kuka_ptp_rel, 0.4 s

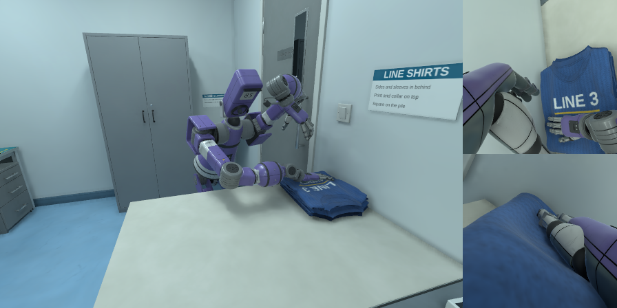R joints 100 6 -88 87 51 -30 18, 484 253 797, 12 37 -92, 29 87 39, 31, tips 55 104 74, 26 144 96, 4 155 101, -18 145 96. L joints 164 14 -99 83 100 -115 65, 484 77 1128, -35 37 -86, -92 -30 24, 96, tips 15 12 123, 21 -106 124, 4 -106 126, -12 -107 121. Torso joints 314. Base. Camera 1126 -679 1334, -80 52 -30, 55 83 -2

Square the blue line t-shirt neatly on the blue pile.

R: PTP_REL {A1 1.12, A2 0.08, A3 -1.45, A4 0.03, A5 2.12, A6 -2.94, A7 -0.60}
R: GRIP(19.0)
R: SET_ring({ring_x -0.1, ring_y 0.0, ring_z 1.2})
L: PTP_REL {A1 -0.03, A2 -0.06, A3 -0.02, A4 -0.12, A5 -0.04, A6 0.01, A7 -0.08}
